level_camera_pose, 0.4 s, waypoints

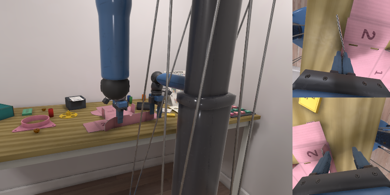R 68 359 977, 0 100 -1, 54 0 -84, 64. L -138 374 896, -2 100 3, -53 -4 85, 7. Base. Camera 1194, 1 25 97, 100 -3 0
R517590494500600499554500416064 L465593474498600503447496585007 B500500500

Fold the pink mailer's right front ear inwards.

R507590500500600500554500416031 L465595474498600503447497585000
